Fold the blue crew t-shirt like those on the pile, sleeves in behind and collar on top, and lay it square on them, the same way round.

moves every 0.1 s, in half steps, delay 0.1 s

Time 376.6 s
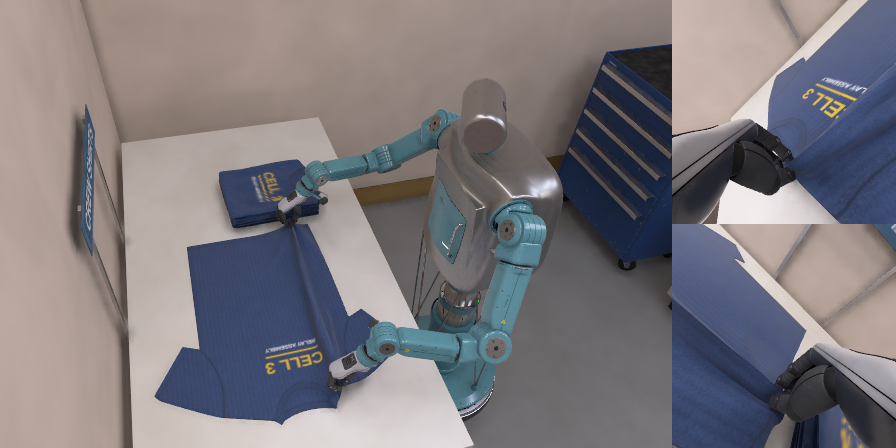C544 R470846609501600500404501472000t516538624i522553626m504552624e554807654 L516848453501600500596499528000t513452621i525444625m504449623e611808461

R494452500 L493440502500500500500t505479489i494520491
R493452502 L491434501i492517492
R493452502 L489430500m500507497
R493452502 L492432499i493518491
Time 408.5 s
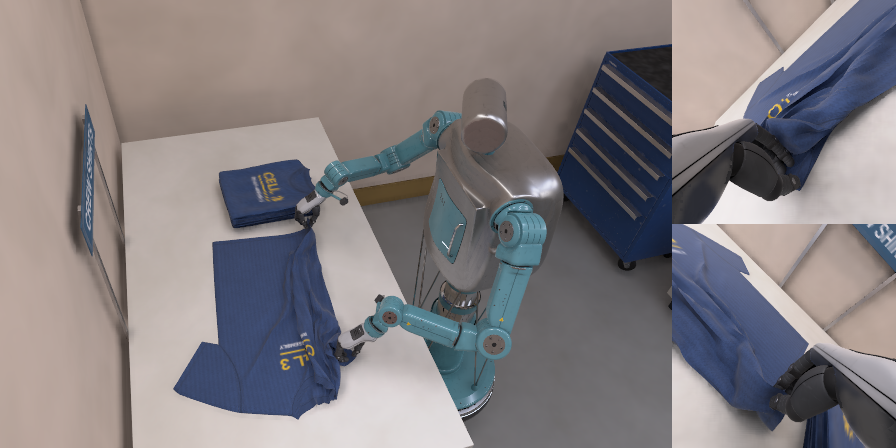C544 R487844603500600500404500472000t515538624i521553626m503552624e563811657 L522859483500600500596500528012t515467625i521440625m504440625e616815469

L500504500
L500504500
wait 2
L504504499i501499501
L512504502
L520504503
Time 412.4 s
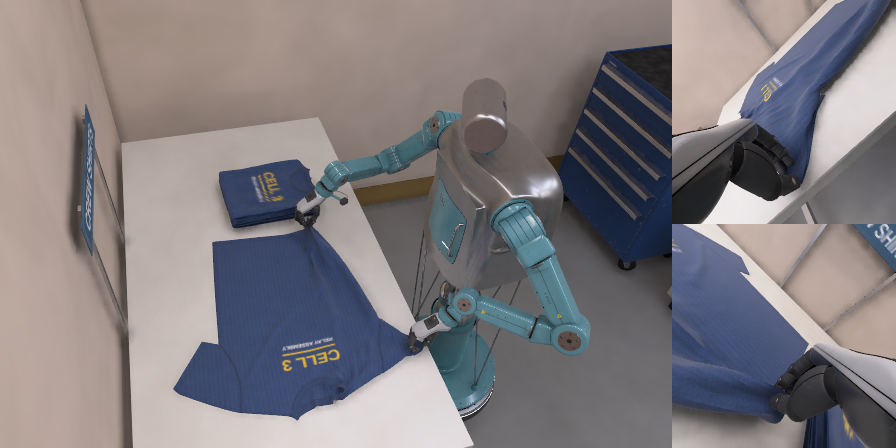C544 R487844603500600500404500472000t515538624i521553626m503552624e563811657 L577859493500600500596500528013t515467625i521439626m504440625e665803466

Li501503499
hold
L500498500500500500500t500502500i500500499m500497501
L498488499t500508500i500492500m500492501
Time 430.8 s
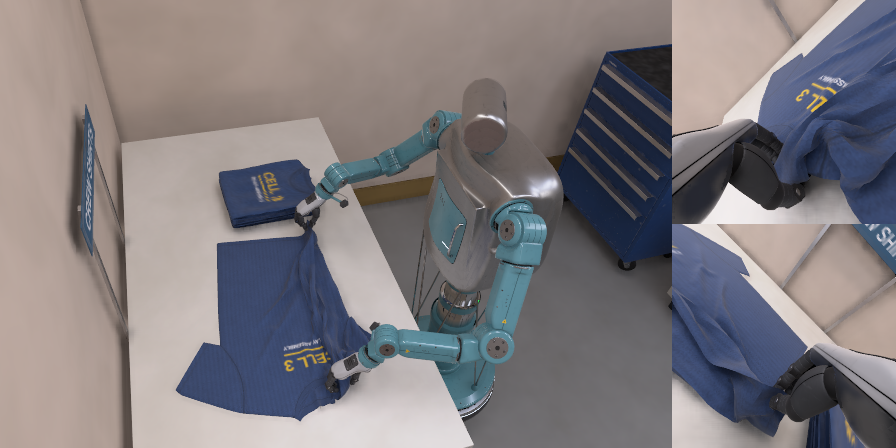C544 R487843600500600500404500472000t515538624i521553626m503552624e562811655 L517860458500600500596500528032t516478624i521431625m504430625e614810462

L500504500t499496500i500505500m500505500
L502506501t500496500i500505500m500505500
Lt500495500i500505500m500505500
L502506501t500495500i500505500m500505500
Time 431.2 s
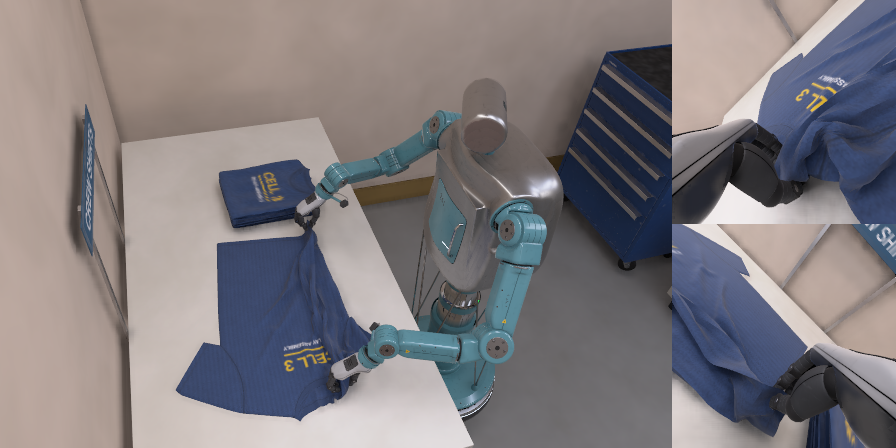C544 R487843600500600500404500472000t515538624i521553626m503552624e562811655 L517860458500600500596500528022t515473624i521437626m504436625e614810462

Lt500495500i500506500m500506500
Lt500495500i500506500m500506500
L502504501t500495500i500506500m500506500
Lt500495500i500506500m500506500
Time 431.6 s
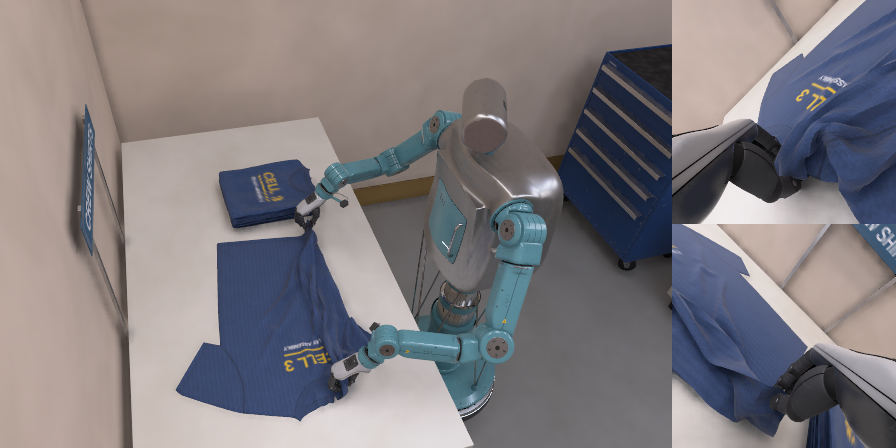C544 R487843600500600500404500472000t515538624i521553626m503552624e562811655 L517860458499600500596501528010t515468625i521444626m504441626e614810462

Lt500494499i500506499m500507499
Lt500494500i500507499m500502499
Lt500493500i500506499
Lt500494498m500504498
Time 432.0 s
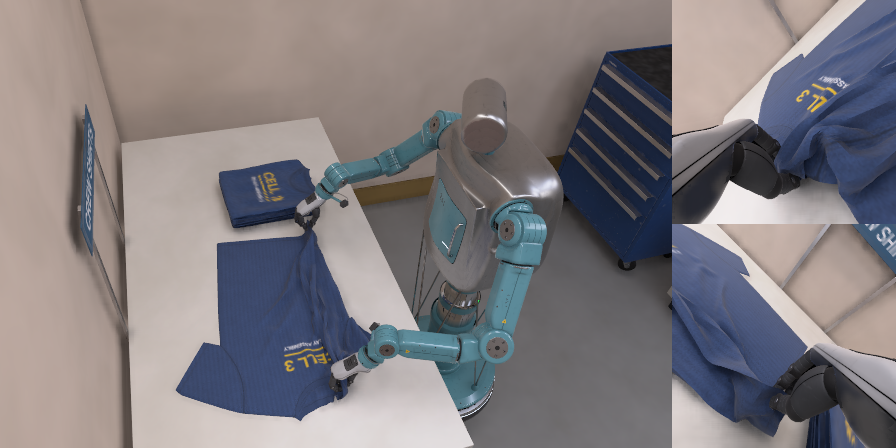C544 R487843600500600500404500472000t515538624i521553626m503552624e562811655 L517860458499600500596501528005t515466625i522448626m504444626e614810462

Lt501485495i499511496m500509497
R500500500 Lt502477491i498515494m500512496
Lt503475490i498516493m501512496
Lm501510496
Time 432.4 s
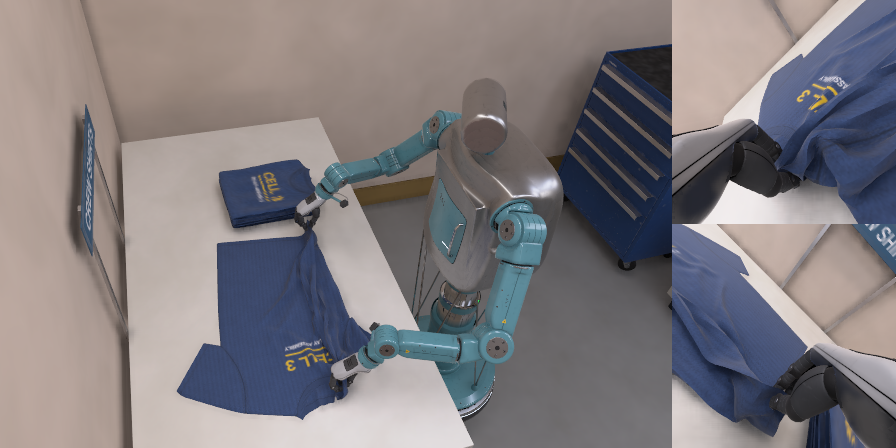C544 R487843600500600500404500472000t515538624i521553626m503552624e562811655 L517860458499600500596501528001t515465625i523451625m504447626e613810462

Lt503475490i498515493
hold
hold
hold
hold
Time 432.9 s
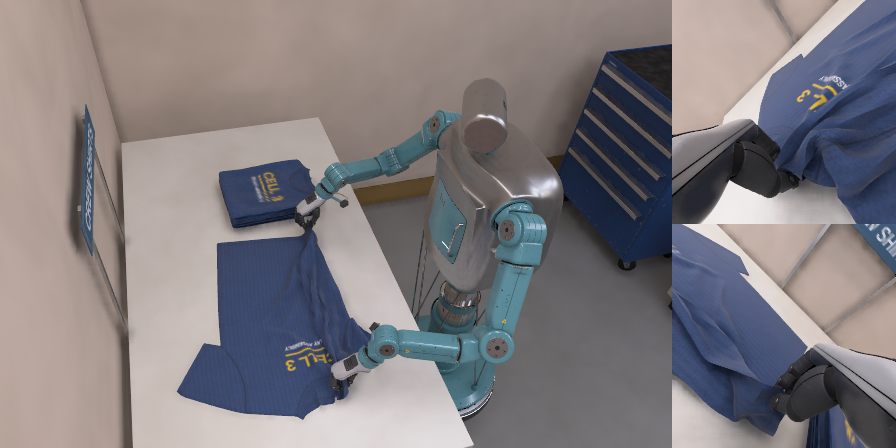C544 R487843600500600500404500472000t515538624i521553626m503552624e562811655 L517860458500600500596501528001t513464625i519450626m504448626e613810462

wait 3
L510504501
L516500502
L519498500
L519498500
L521498501501498496500
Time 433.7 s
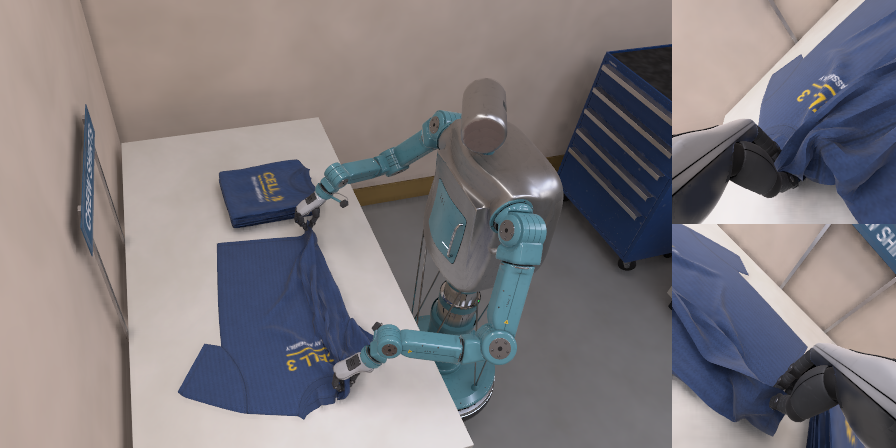C544 R487843600500600500404500472000t515538624i521553626m503552624e562811655 L520859458499600500596501528001t513464625i519449626m504446627e616810461

L521496501
hold
hold
hold
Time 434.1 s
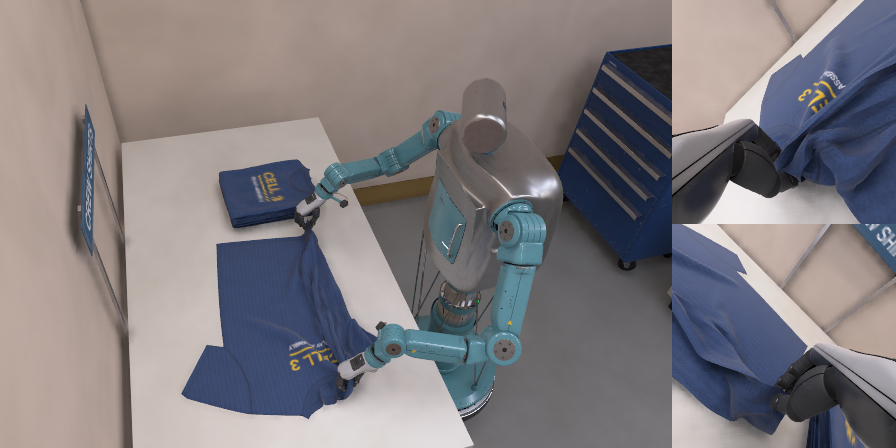C544 R486843600500600500404500472000t515538624i521553626m503552624e562811655 L522859458500600500596500528002t513464625i519449626m504444628e618809460

hold
L514500503
L520500503
L525500502
L525500502
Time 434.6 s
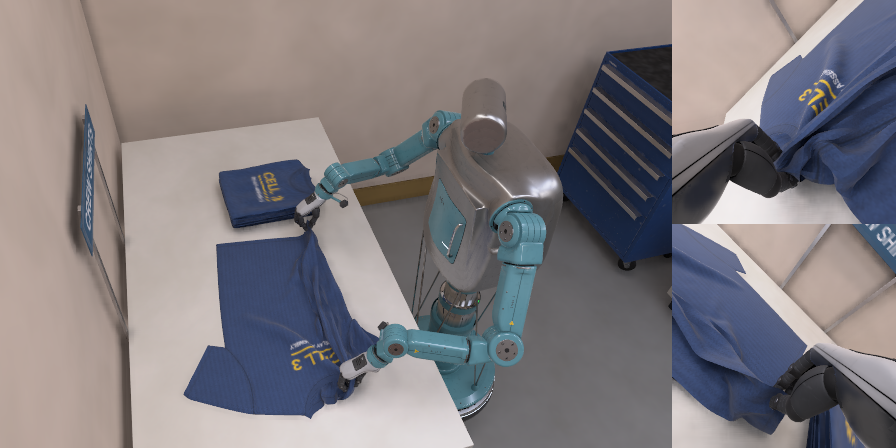C544 R486843600500600500404500472000t515538624i521553626m503552624e562811655 L524858458500600500596500528003t512463624i519449626m504441629e620809460

L527500503501500498500
L527500503
L522502504
Lt507479492m500520491
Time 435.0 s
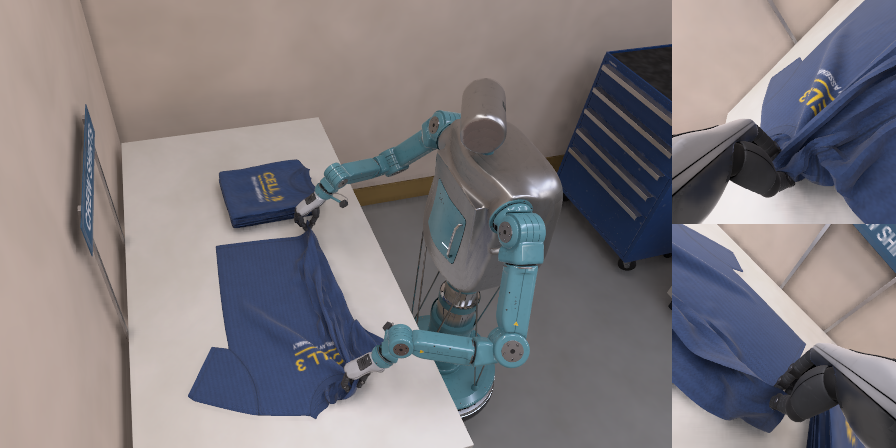C544 R486843600500600500404500472000t515538624i521553626m503552624e562811655 L527858457499600500596501527003t510460623i519448626m505436630e623809459

hold
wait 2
L519502507t508477490i500520491m501522490
L523502508t508475489i500522490m501523489
L524504509t508475489i499522490m500524489
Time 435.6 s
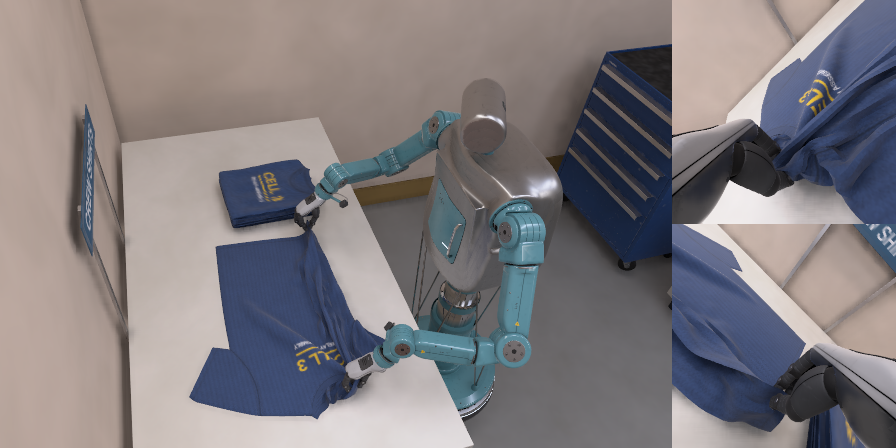C544 R486843600500600500404500472000t515538624i521553626m503552624e562811655 L528858458500600500596500527000t510459623i520448626m506439629e625808459

L520500505m499520491
L515502505
L513502505
hold
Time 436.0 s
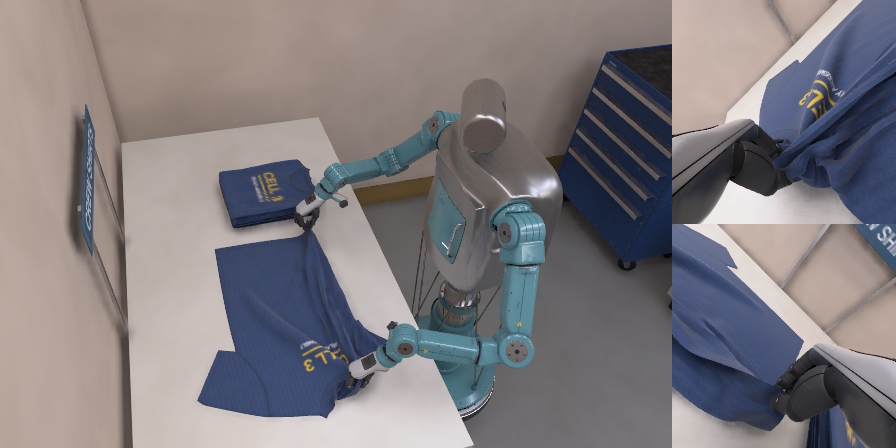C544 R486843600500600500404500472000t515538624i521553626m503552624e562811655 L529858458500600500596500528000t508458623i522451625m505437630e626808458

hold
hold
hold
L515502505
L521502507
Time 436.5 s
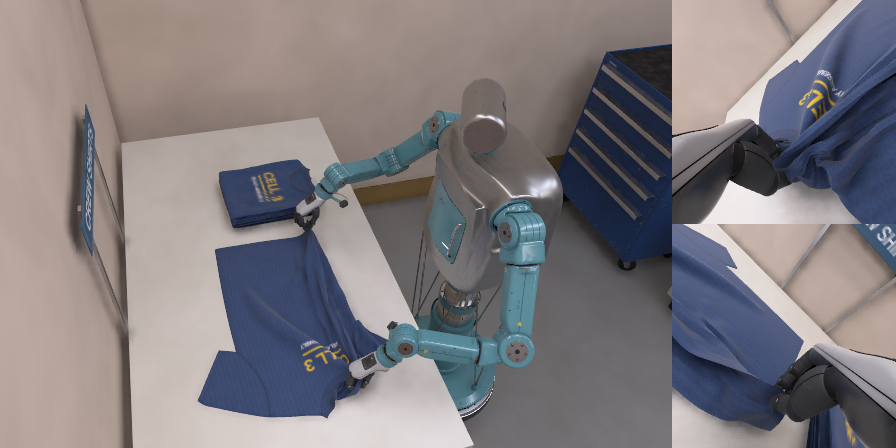C544 R486843600500600500404500472000t515538624i521553626m503552624e562811655 L530858458500600500596500528000t507457623i522451625m505437630e626808458

L523502508
L523502508
L521502507
hold
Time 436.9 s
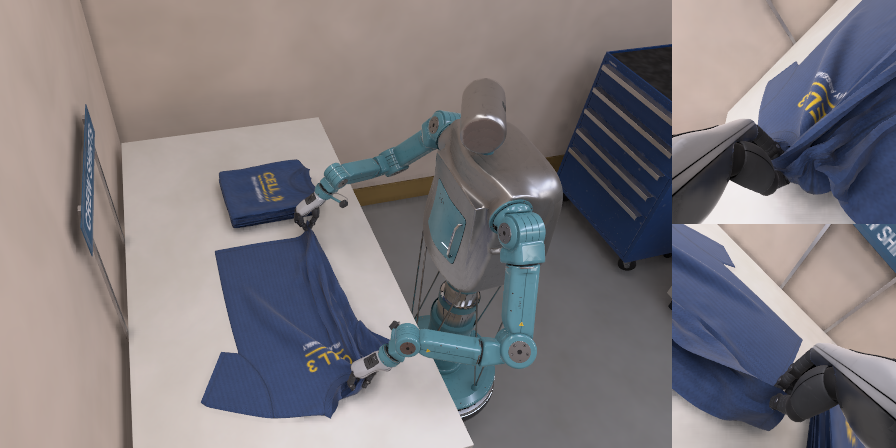C544 R486843600500600500404500472000t515538624i521553626m503552624e562811655 L531858459499600500596501527000t506455621i521453625m505434630e628808458

hold
hold
hold
L519502507
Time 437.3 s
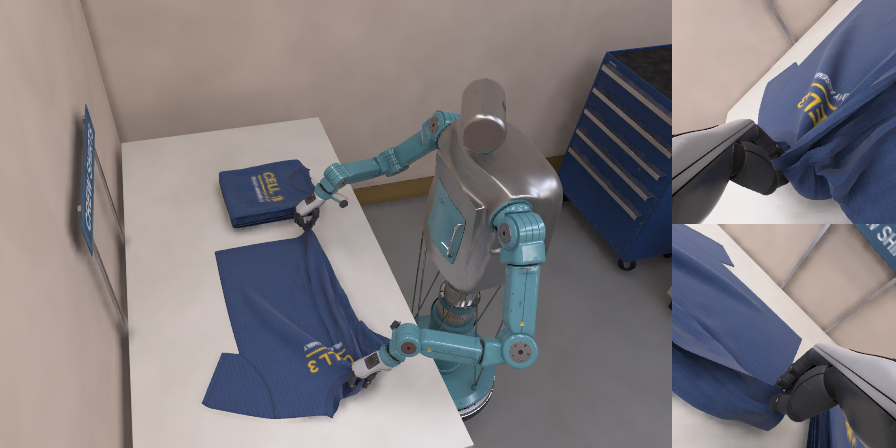C544 R486843600500600500404500472000t515538624i521553626m503552624e562811655 L531858459499600500596501527000t505454621i521453625m505434631e628808458

L524502509
L526502509
L526504509
L523504508
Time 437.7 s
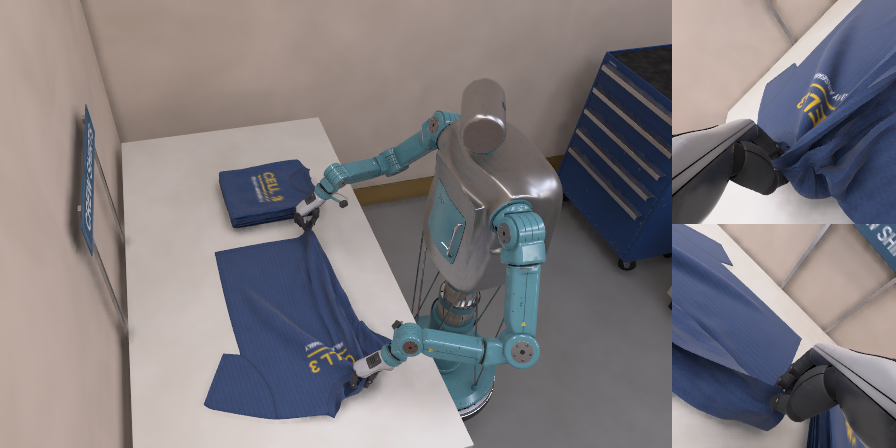C544 R486843600500600500404500472000t515538624i521553626m503552624e562811655 L533858459499600500596501527000t505454621i521453625m505434631e630808458

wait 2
L516502508501498496500
hold
L519502507
L523504508
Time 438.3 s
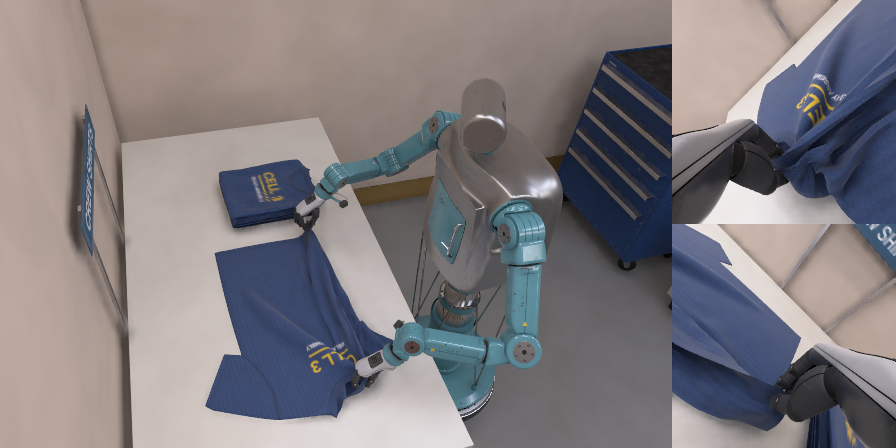C544 R486843600500600500404500472000t515538624i521553626m503552624e562811655 L534858459499600500596501527000t505454621i521453625m505434631e631808458

L526504509
L528502510
L524502509
hold
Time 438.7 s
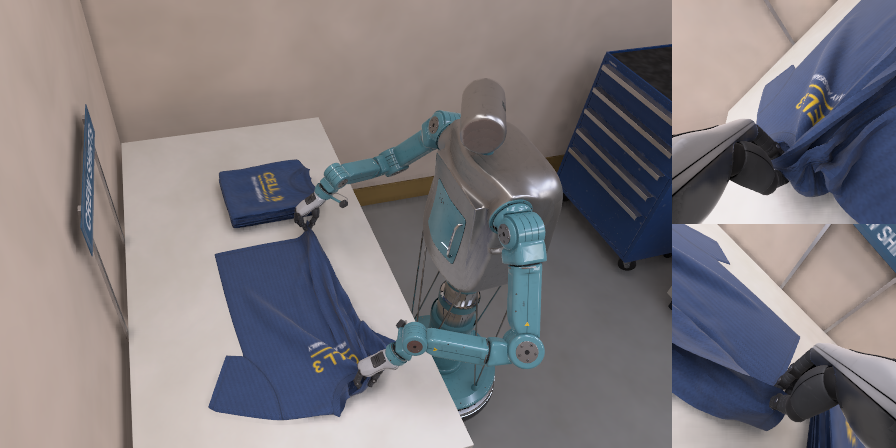C544 R486843600500600500404500472000t515538624i521553626m503552624e562811655 L536858460499600500596501527000t505454621i521453625m505434631e633808457

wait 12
R509498503 L524504509
R516500503 L532504511
R520500505 L536502513
R518500504 L536502513
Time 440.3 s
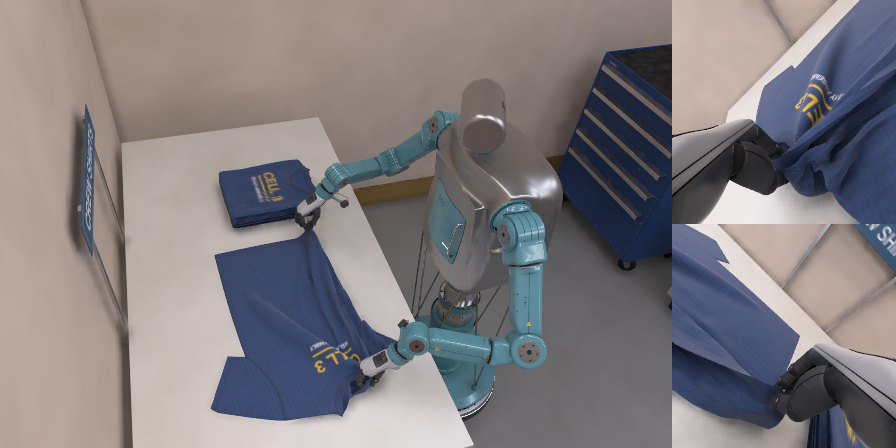C544 R488843600500600500404500472000t515538624i521553626m503552624e564812656 L538858461499600500596501527000t505454621i521453625m505434631e635807457

R518502504 L534504512
R518502504 L534502512
R518500504 L536502513
R518500504 L536502513
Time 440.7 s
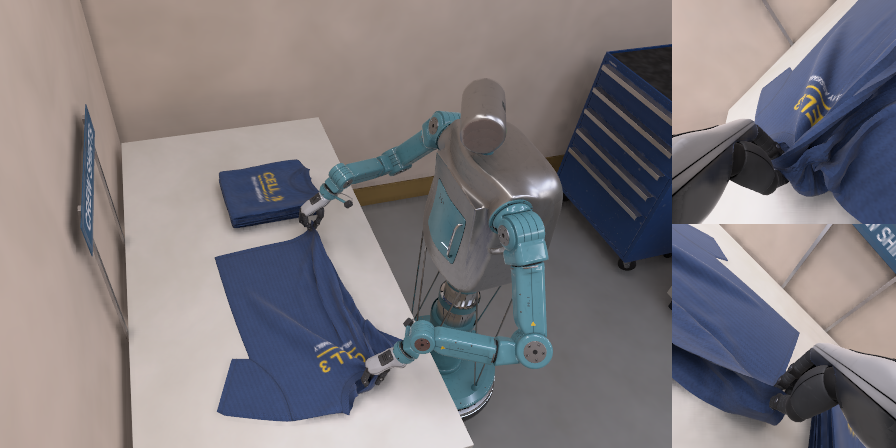C544 R491844601500600500404500472000t515538624i521553626m503552624e566812657 L542858462499600500596501527000t505454621i521453625m506434631e639806457

R518502504 L534502512
R518502504 L534504512
R518500504 L534504512
R518500504 L536504513
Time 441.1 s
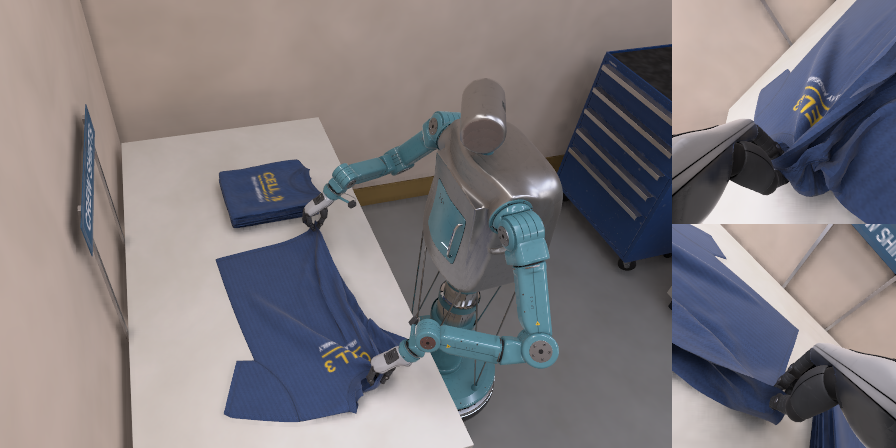C544 R494845602500600500404500472000t515538624i521553626m503552624e568812659 L545858463499600500596501527000t505454621i521453625m506434631e642805457

R518500504 L536502513
R520502505 L536502513
R518502504 L535502510
R518500504 L534502512
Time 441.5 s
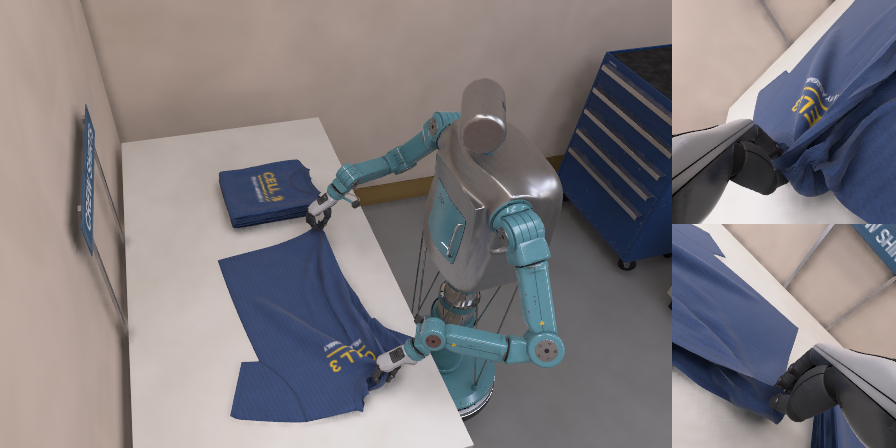C544 R497845602500600500404500472000t515538624i521553626m503552624e571813660 L549858464499600500596501527000t505454621i521453625m506434631e646804457

R518500504 L534502512
R518500504 L536504513
R518500504 L536502513
R518502504 L536502513
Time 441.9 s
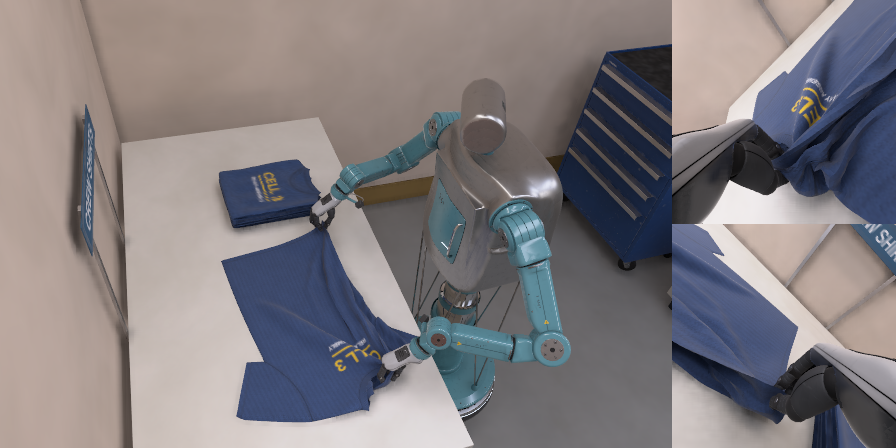C544 R500846603500600500404500472000t515538624i521553626m503552624e573813662 L553858465499600500596501527000t505454621i521453625m506434631e650803457

R518502504 L534504512
R518500502 L534504512
R518500502 L536502513
R518502504 L536502513
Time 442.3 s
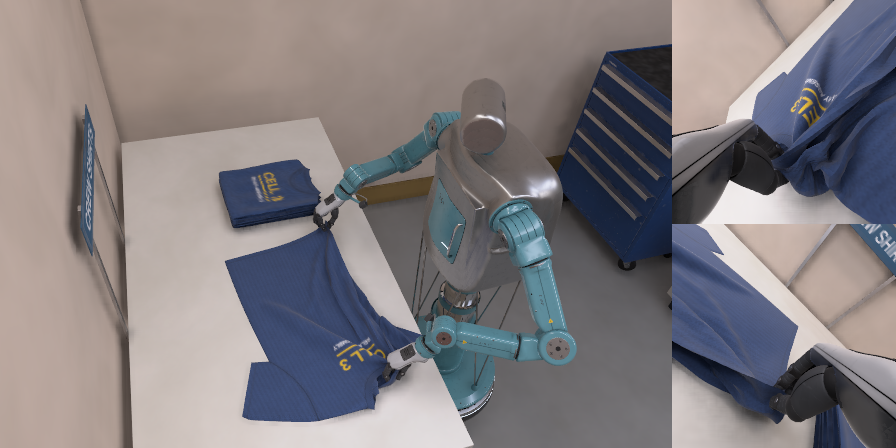C544 R503846603500600500404500472000t515538624i521553626m503552624e576813663 L557858466499600500596501527000t505454621i521453624m506433631e653802457

R520502505 L536502513
R520500505 L534502512
R518500504 L534502512
R518502504 L536504513
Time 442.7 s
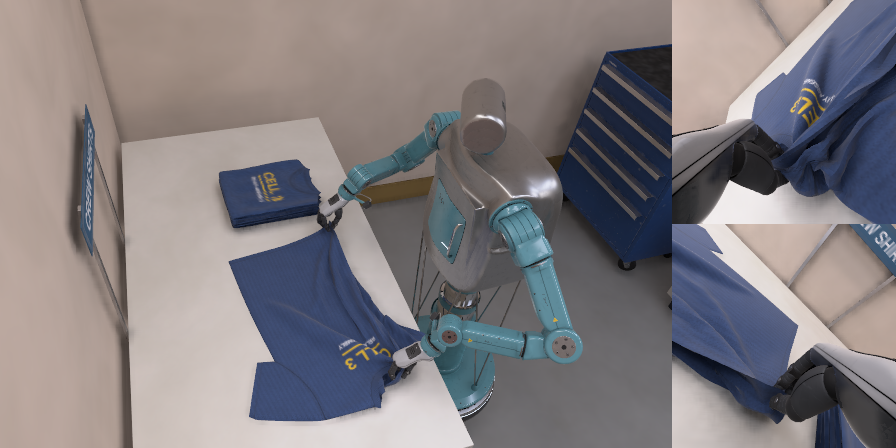C544 R507847604500600500404500472000t515538624i521553626m503552624e578813665 L561858467499600500596501527000t505454621i521453624m506433631e656800458

R518502504 L536504513
R518500504 L536502513
R518502504498502499500 L534502512
R516500503 L534502512
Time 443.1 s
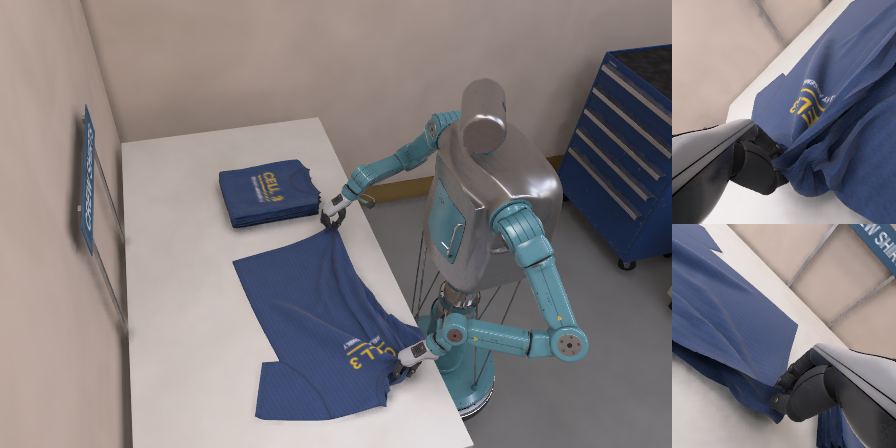C544 R510847605500600500404500472000t515538624i521553626m503552624e581812666 L565858469499600500596501527000t505454621i521453624m506433631e660799458

R512500502 L528502510
hold
hold
hold
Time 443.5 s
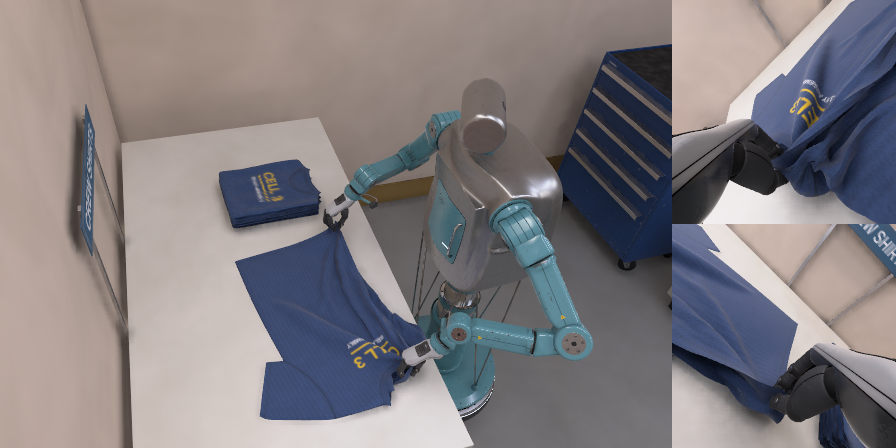C544 R511848605501600500404500473000t515538624i521553626m503552624e582812666 L567858469499600500596501527000t505454621i521453624m506433631e661798459

hold
hold
R506496502
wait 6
R504500501 L518504509
R511500504 L524504509
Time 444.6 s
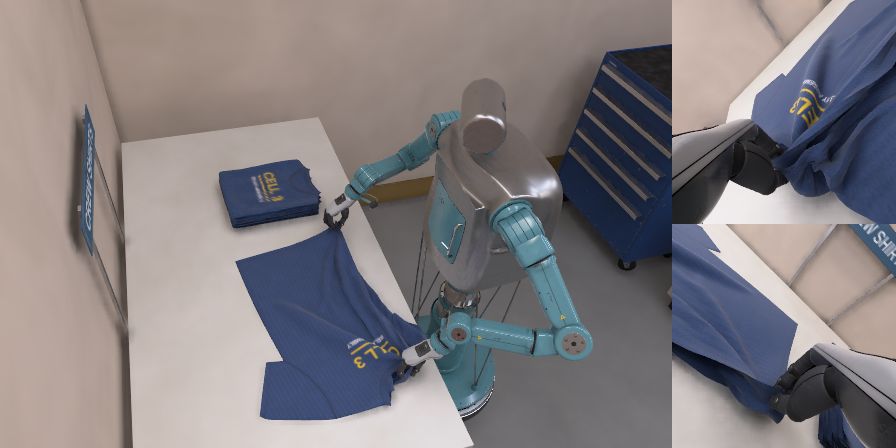C544 R512847605501600500404500473000t515538624i521553626m503552624e582812666 L567858469499600500596501527000t505454621i521453624m506433631e661798459

R521500506 L532502511
R527500508 L534502512e520488503
R527500508 L536504513e520486503
R525500507 L534502512
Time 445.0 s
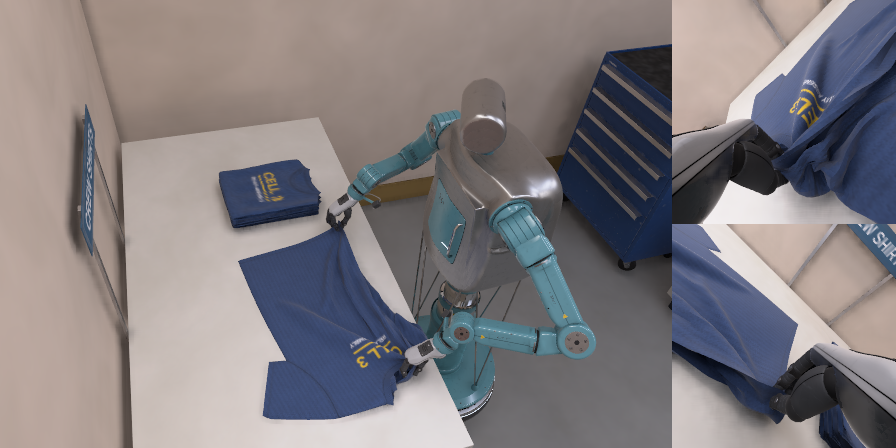C544 R515848606500600500404500473000t515538624i521553626m503552624e586811668 L569858470499600500596501527000t505454621i521453624m506433631e664796459

R525500507 L536502513
R527502508 L536502513
R527502508 L536502513
R525502507 L536502513
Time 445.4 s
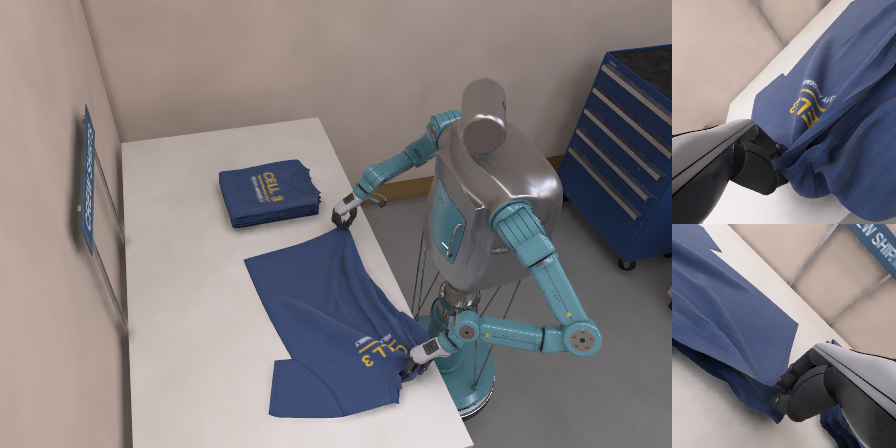C544 R520848607500600500404500473000t515538624i521553626m503552624e590810671 L573858471499600500596501527000t505454621i521453624m506433631e668794460

R526500505499498502500 L536502513
R525500507 L536504513
R527500508 L536504513
R527502508 L534502512
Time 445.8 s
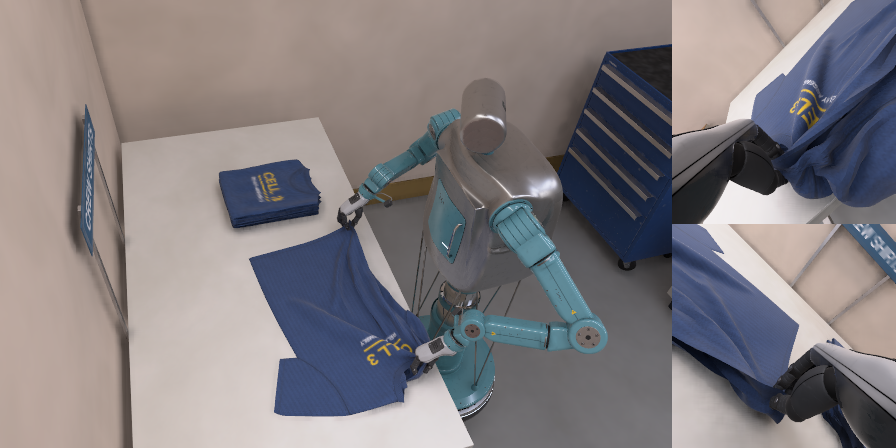C544 R525849608500600499404500472000t515538624i521553626m503552624e594809673 L577858472499600500596501527000t505454621i521453624m506433631e671792461

R525502507 L534502512
R525500507 L536502513
R525500507 L536502513
R525502507 L536502513
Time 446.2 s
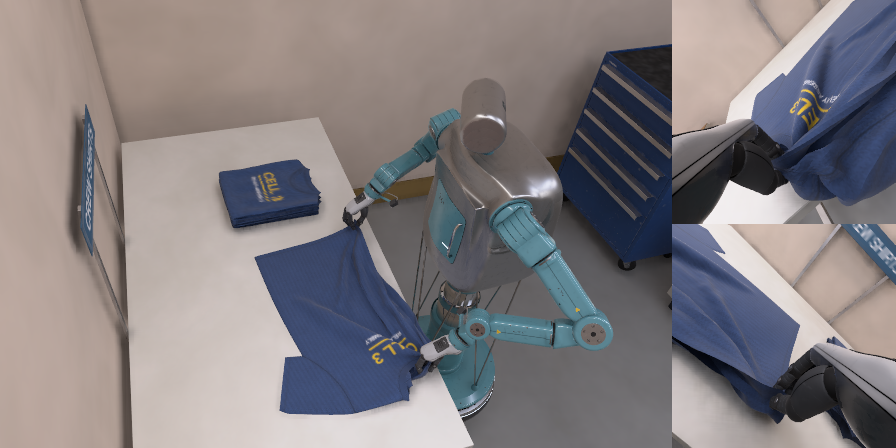C544 R530849609500600499404500472000t515538624i521553626m503552624e599807675 L581858473499600500596501527000t505454621i521453624m506433631e675790463

R525502507e515490512 L536502513
R527502508e516488510 L536502513
R527502508e518490509 L536504513
R525500507e519490507 L536502513
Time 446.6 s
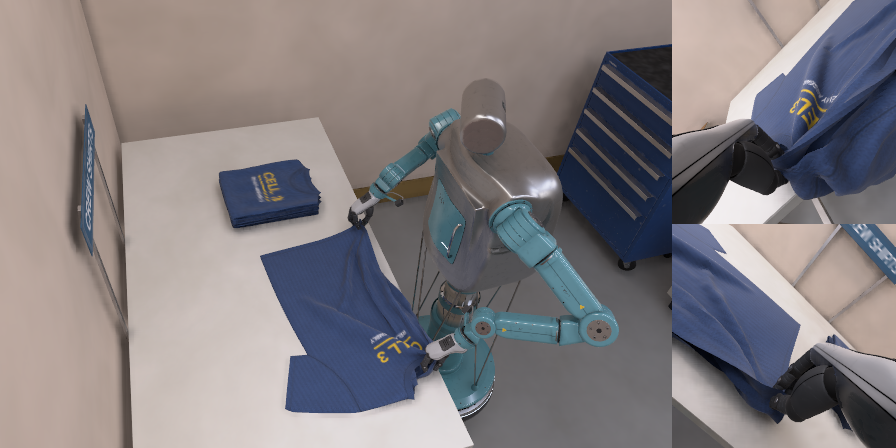C544 R534850611500600499404500472000t515538624i521553626m503552624e603805677 L585858474499600500596501527000t505454621i521453624m506433631e678788465

R526500505e519490507 L536502513
R525500507502500501500e521488507 L534502512
R525502507e521488507 L534502512
R521502506 L536502513
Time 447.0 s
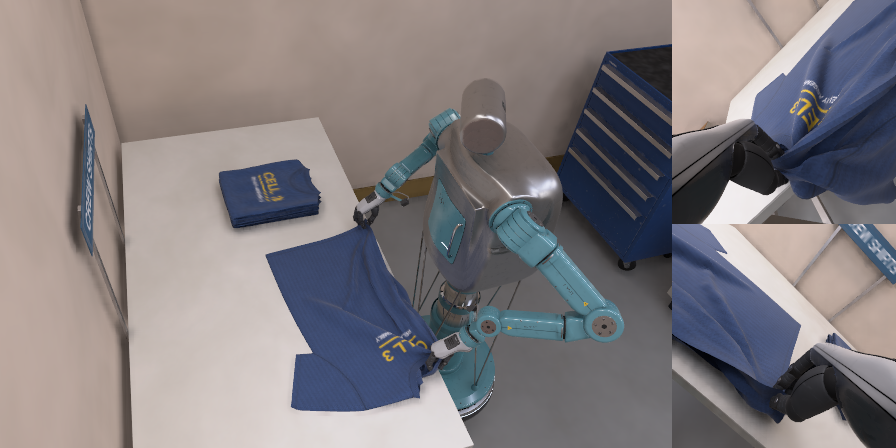C544 R539850612500600500404500472000t515538624i521553626m503552624e607803678 L589858476499600500596501527000t505454621i521453624m506433631e681786467

R517504506 L536502513
R509502503
hold
hold
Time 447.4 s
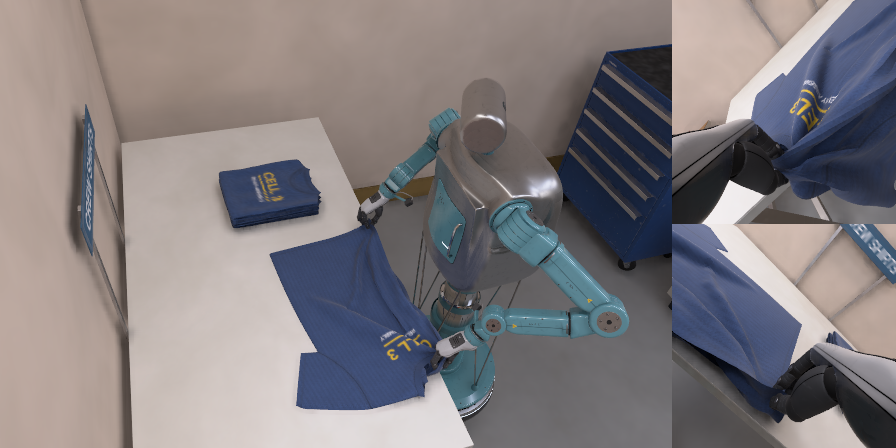C544 R542851612500600500404500472000t515538624i521553626m503552624e609802679 L591857476499600500596501527000t505454621i521453624m506433631e683785468

hold
hold
hold
L524502509
L533502510
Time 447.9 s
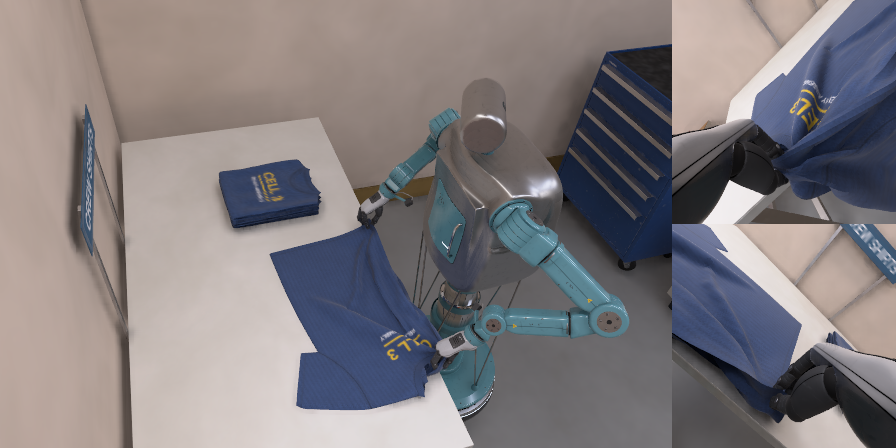C544 R541851612500600500404500472000t515538624i521553626m503552624e609802679 L591858476499600500596501527000t505454621i521453624m506433631e683785469

L536502511
L536502513
L528502510
hold
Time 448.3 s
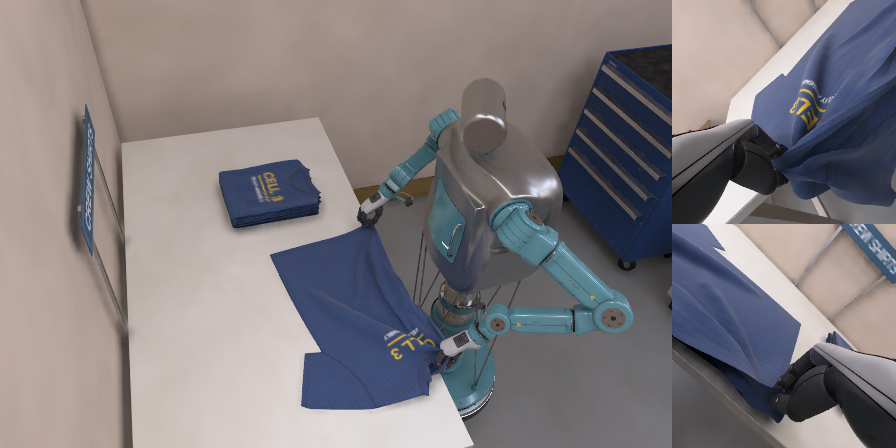C544 R541850612500600500404500472000t515538624i521553626m503552624e609802679 L595858478499600500596501527000t505454621i521453624m506433631e686782471

hold
hold
L519502507
L524502509
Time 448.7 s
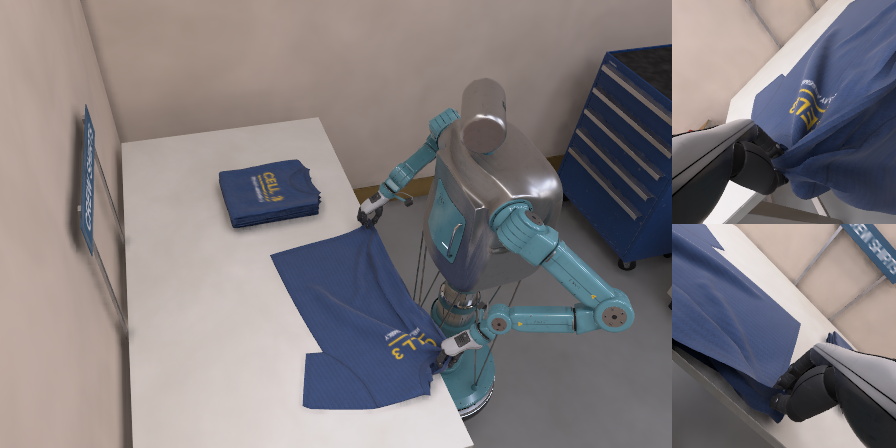C544 R541851612500600500404500472000t515538624i521553626m503552624e609802679 L595858478499600500596501527000t505454621i521453624m506433631e686782471

L530502511
L534502512
L536502511
hold
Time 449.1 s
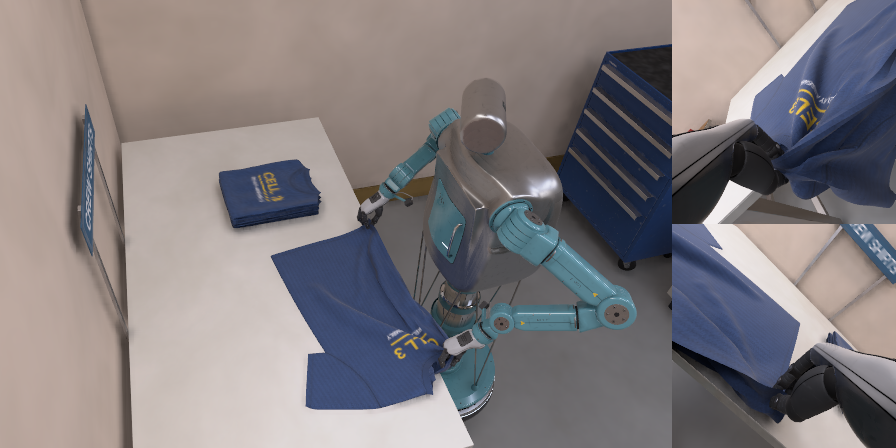C544 R541851612500600500404500472000t515538624i521553626m503552624e609802679 L598857479499600500596501527000t505454621i521453624m506433631e689780473

hold
hold
hold
hold
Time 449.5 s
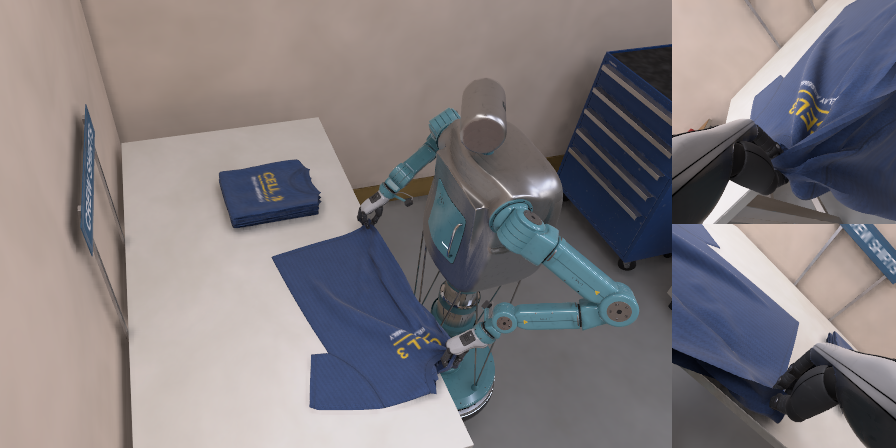C544 R541851612500600500404500472000t515538624i521553626m503552624e609802679 L599857479499600500596501527000t505454621i521453624m506433631e689780473

L524502509
L532502511
L536502511
L536502511
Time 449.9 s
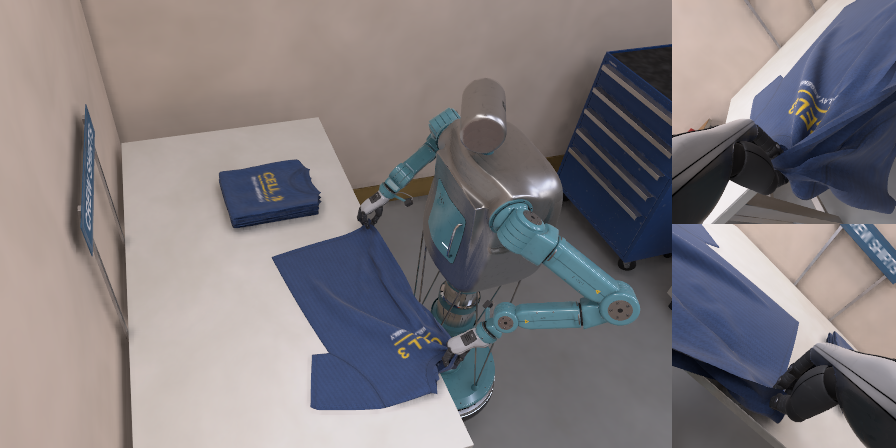C544 R541851612500600500404500472000t515538624i521553626m503552624e609802679 L601857479499600500596501527000t505454621i521453624m506433631e691778475

hold
hold
hold
hold
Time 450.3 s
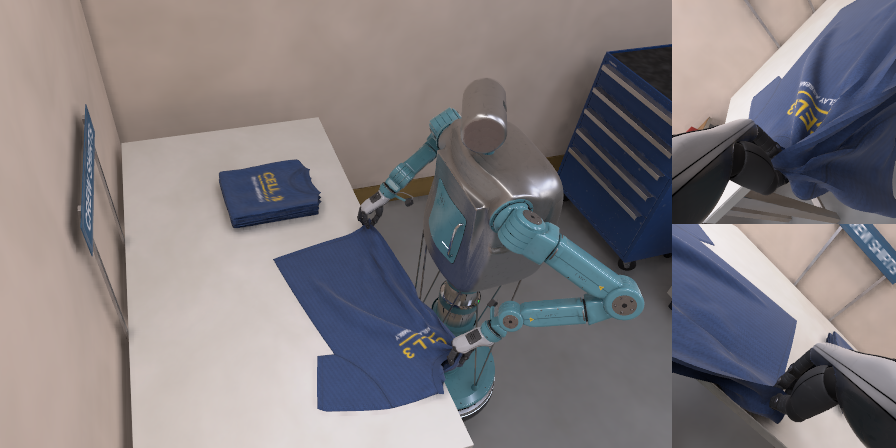C544 R542850612500600500404500472000t515538624i521553626m503552624e609802679 L604858480499600500596501527000t505454621i521453624m505435631e692777476

hold
L519502507e519506547
L527502508e530510583
L533500510e530510600
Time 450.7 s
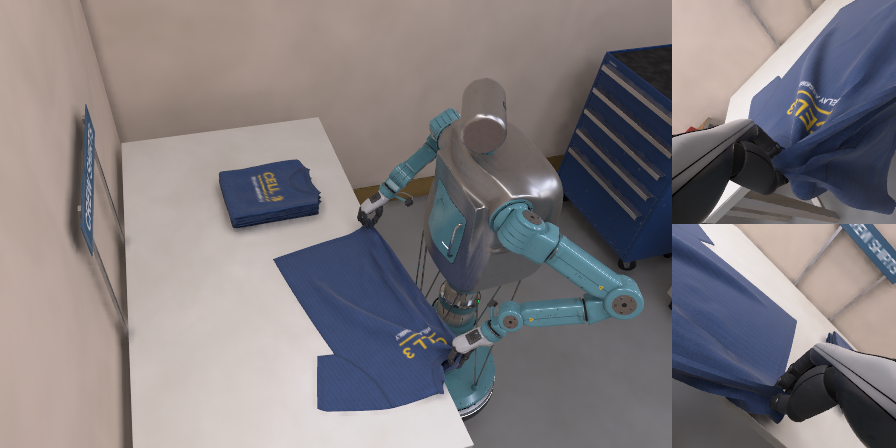C544 R542851612500600500404500472000t515538624i521553626m503552624e609802679 L604858480499600500596501527000t505454621i521453624m505434631e694779484

L533500510e524506594
L526500509e513504566
hold
hold
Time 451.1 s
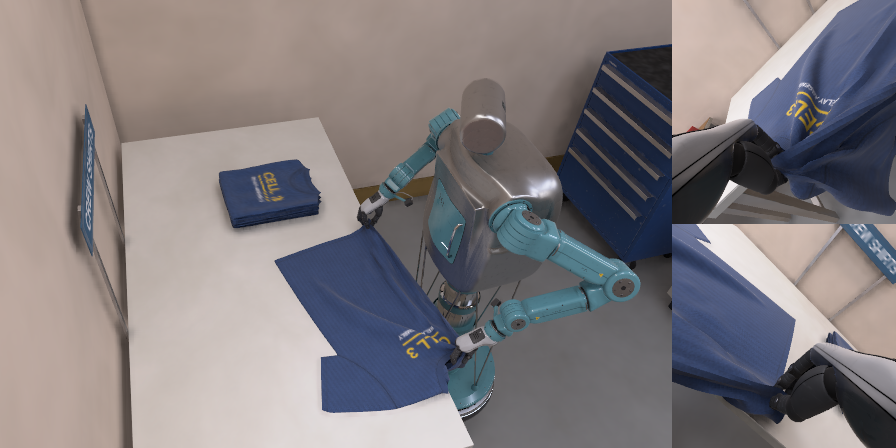C544 R541850612500600500404500472000t515538624i521553626m503552624e609802679 L607858481499600500596501527000t504452620i521454624m506432631e697781495

L520500505
hold
hold
hold
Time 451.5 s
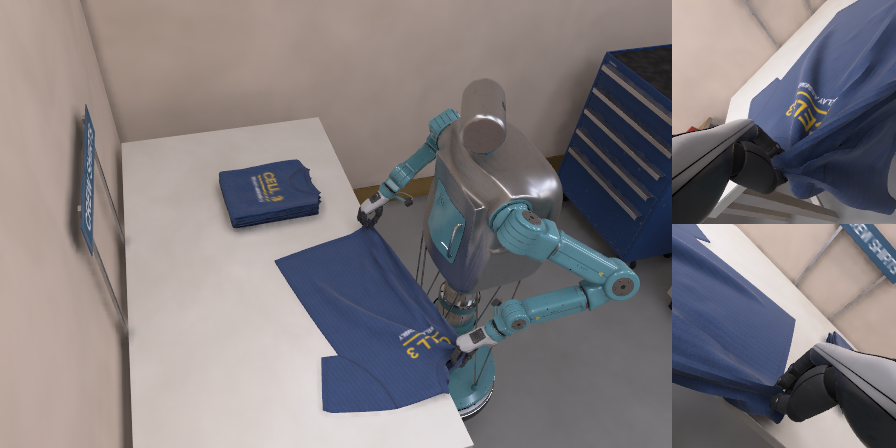C544 R541851612500600500404500472000t515538624i521553626m503552624e609802679 L607858481499600500596501527000t504452620i521454624m506431631e697781495

hold
hold
hold
hold
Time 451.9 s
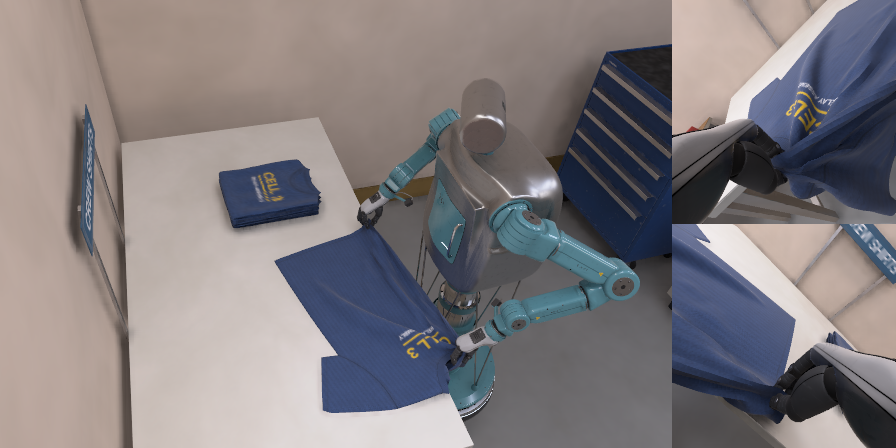C544 R541851612500600500404500472000t515538624i521553626m503552624e609802679 L607858481499600500596501527000t504452620i521454624m506431631e697781495

hold
hold
hold
hold
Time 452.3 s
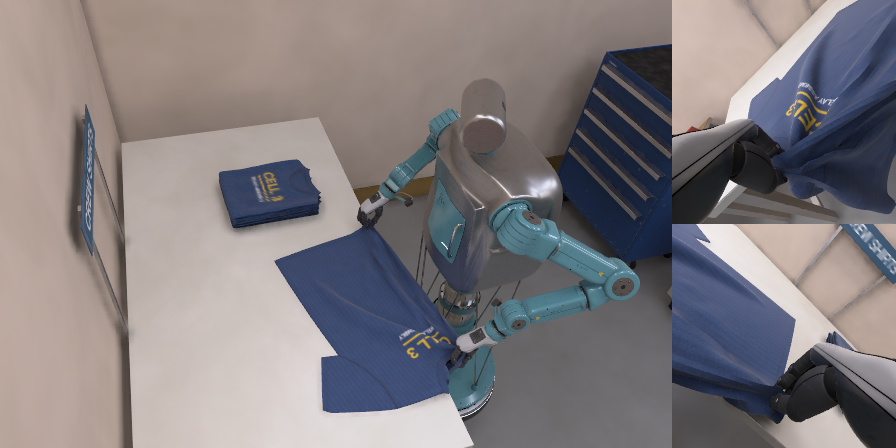C544 R541851612500600500404500472000t515538624i521553626m503552624e609802679 L607858481499600500596501527000t504452620i521454624m506431631e697781495

hold
L525500507e508492531
L531500509e510496557
L534500512m499528488e507498568
L534500512t513484493e505496563
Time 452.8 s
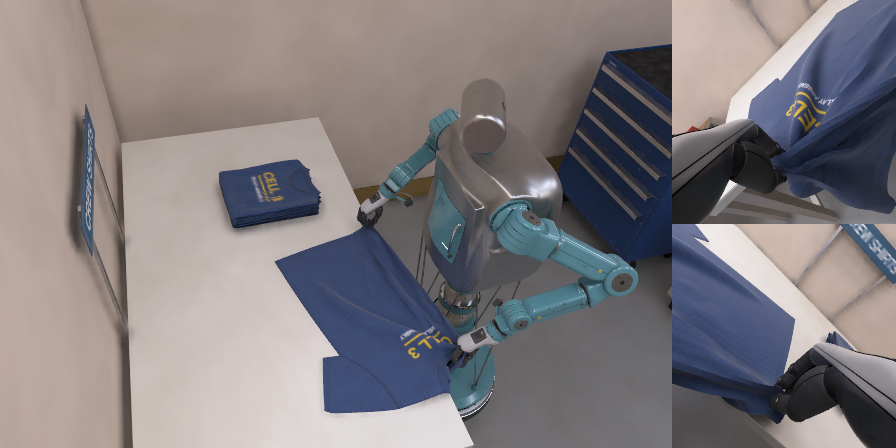C544 R541851612500600500404500472000t515538624i521553626m503552624e608802679 L608858481498600500596502527000t504450619i521454624m506428632e697782502

L531500509e505492546
hold
hold
Lt514488495
